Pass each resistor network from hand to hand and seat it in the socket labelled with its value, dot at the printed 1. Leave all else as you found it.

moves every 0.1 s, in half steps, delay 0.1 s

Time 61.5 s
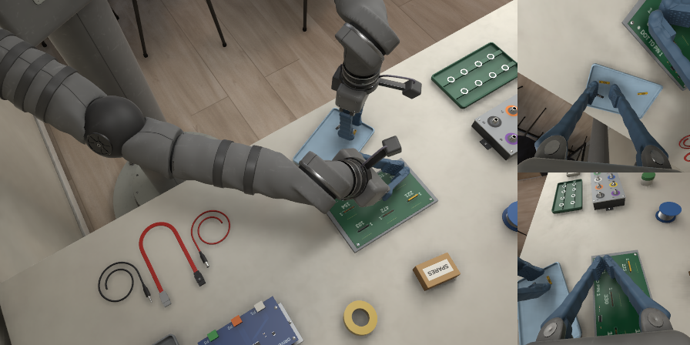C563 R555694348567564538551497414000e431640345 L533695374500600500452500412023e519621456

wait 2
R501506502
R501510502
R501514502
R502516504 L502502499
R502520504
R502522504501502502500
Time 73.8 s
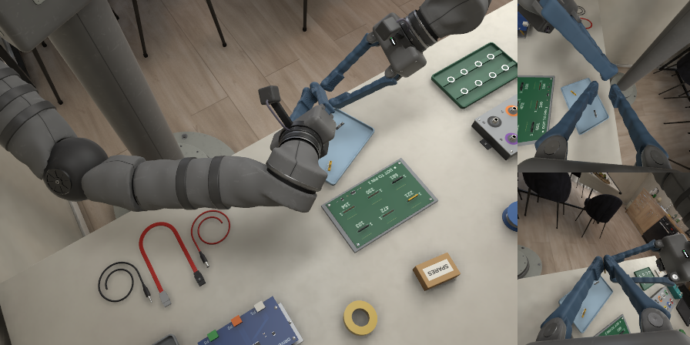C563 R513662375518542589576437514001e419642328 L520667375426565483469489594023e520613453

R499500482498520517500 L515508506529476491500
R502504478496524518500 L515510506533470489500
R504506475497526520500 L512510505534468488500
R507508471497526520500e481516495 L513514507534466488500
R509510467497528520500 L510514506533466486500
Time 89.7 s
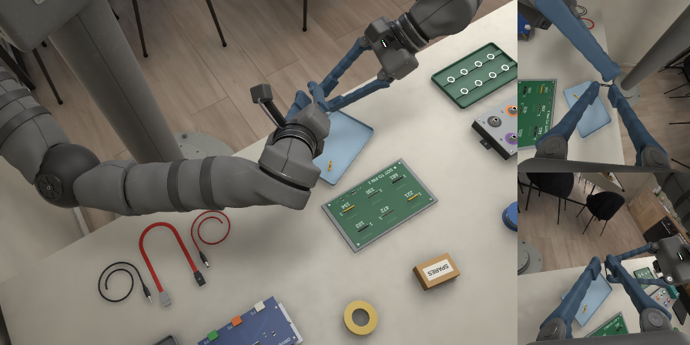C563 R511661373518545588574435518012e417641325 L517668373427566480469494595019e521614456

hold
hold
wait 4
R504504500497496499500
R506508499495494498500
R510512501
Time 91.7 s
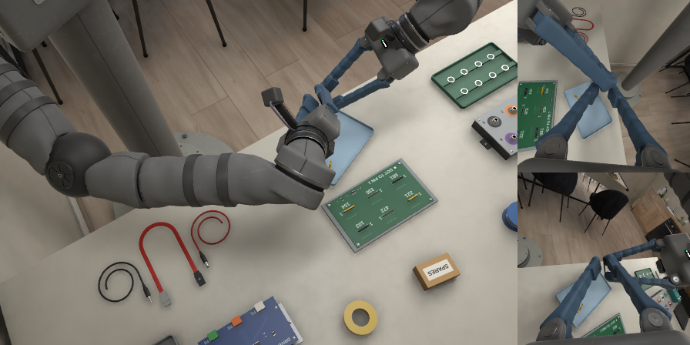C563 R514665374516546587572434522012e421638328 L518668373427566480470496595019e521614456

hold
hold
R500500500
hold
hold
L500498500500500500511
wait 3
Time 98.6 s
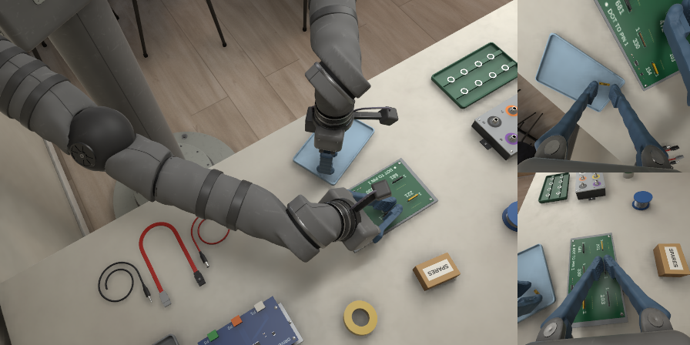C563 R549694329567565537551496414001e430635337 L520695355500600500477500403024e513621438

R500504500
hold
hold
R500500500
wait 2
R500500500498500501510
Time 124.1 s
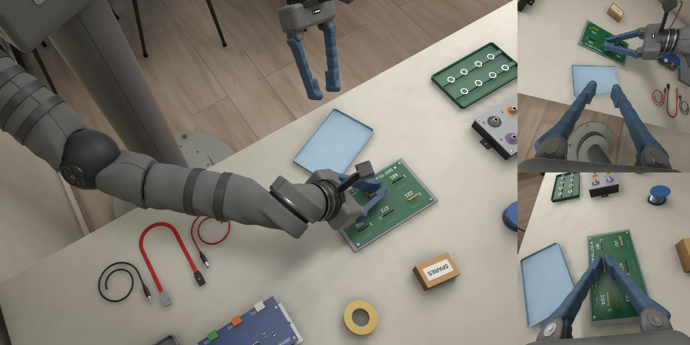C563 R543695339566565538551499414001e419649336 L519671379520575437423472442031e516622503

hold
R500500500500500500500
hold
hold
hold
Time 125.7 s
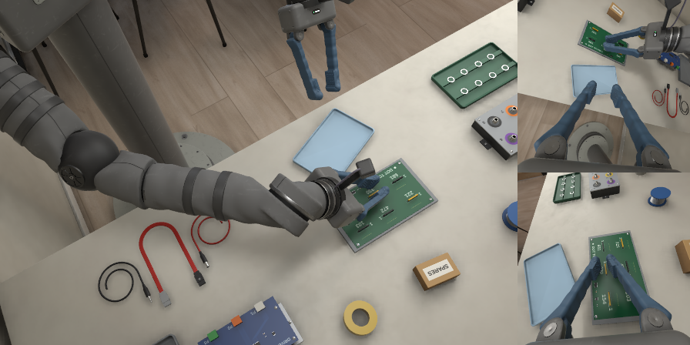C563 R542693340566565539551500414012e418649335 L519671379520575437423472442031e516622503

hold
R498500501500500500488
R500500500
hold
hold
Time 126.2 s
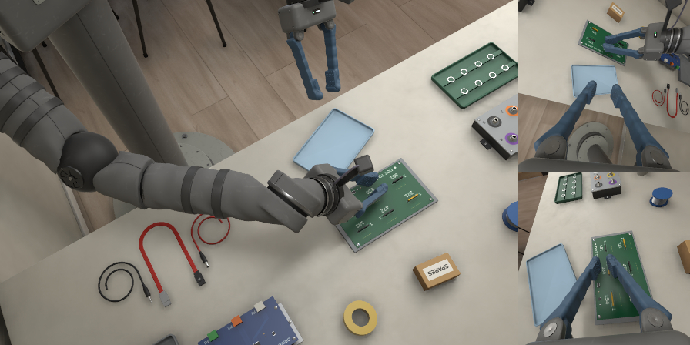C563 R542693341566565539551500414000e418650335 L519671379520575437423472442031e516622503

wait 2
R500502500
R500504500
R500506500
R501506502
hold
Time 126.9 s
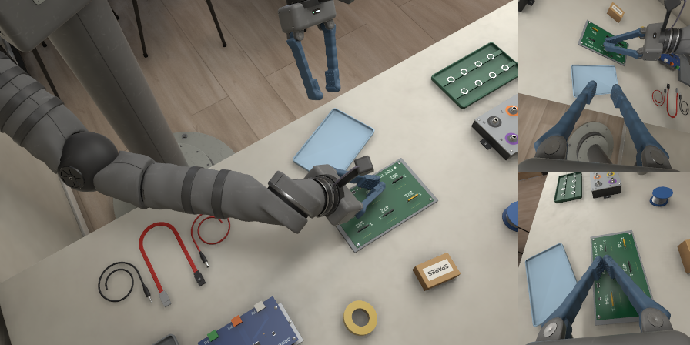C563 R542694341566565539551500414000e418649335 L519671379520575437423472442031e516622503

hold
hold
R500506500
R501510502
R501514502
R501516502
R501520502
R502522504
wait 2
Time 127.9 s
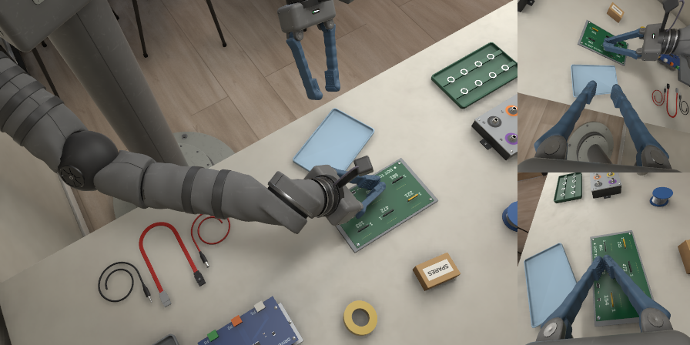C563 R542694341566564539551499414000e418650336 L519670379520575437423472442031e516622503

R499512503
R498504501
R498502501
hold
hold
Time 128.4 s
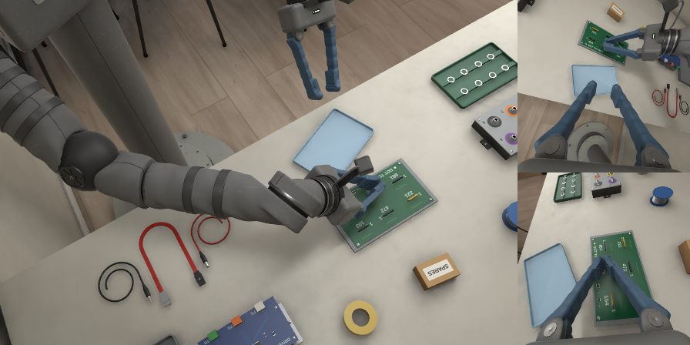C563 R542694341566565538551499414000e418650335 L519671379520575437423472442031e516622503

hold
R499494498
R497486499502500499540
R497476499500500500540
R494468501500500500540
R486456503500500500540
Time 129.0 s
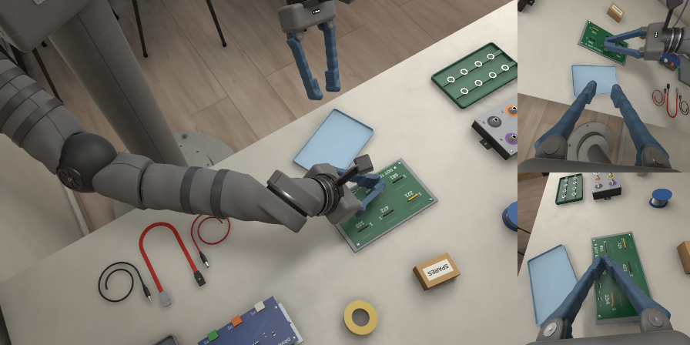C563 R542692341566565539551500414000e418650335 L519671379520575437423472442031e516622503

R473444506500500500540e472512479
R455432509500500500540
R439424513500500500526
R433428514
R435440515
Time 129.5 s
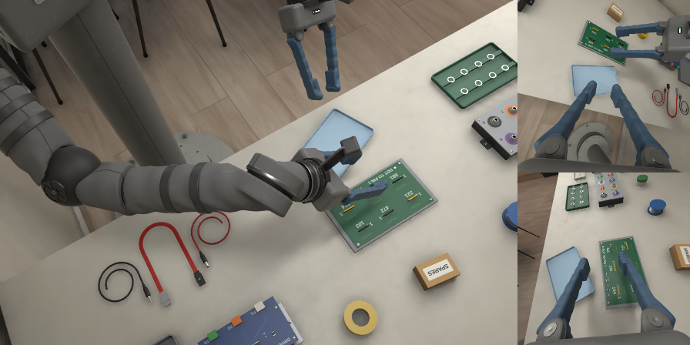C563 R535680342566565538550499414060e412652330 L519671379520575437423472442031e516622503

R448454513
R459468509
R473480506
R484488504
R492492502
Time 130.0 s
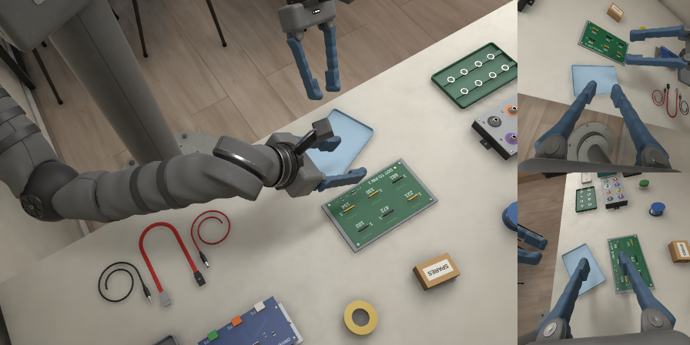C563 R526672344566565538550499414060e403654324 L519671379520575437423472442031e516622503

hold
hold
hold
hold
hold
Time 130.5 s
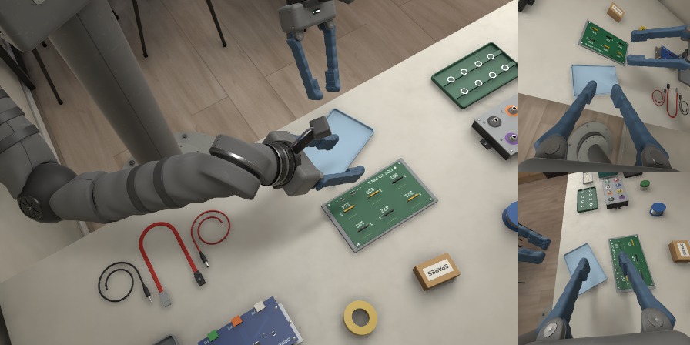C563 R525671344566565538551499414060e402654324 L519671379520575437423472442031e516622503

hold
hold
hold
hold
hold
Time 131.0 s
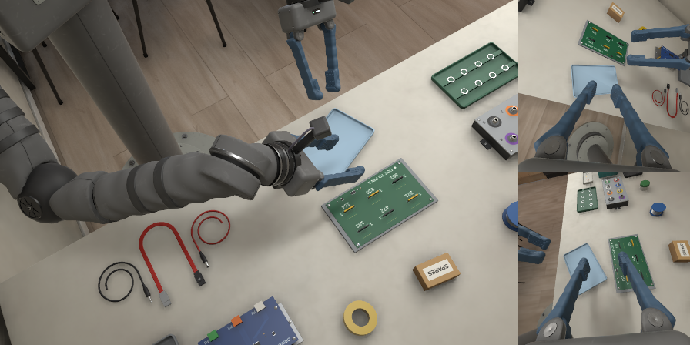C563 R525671344566565538551500414060e402654324 L519671379520575437423472442031e516622503

done
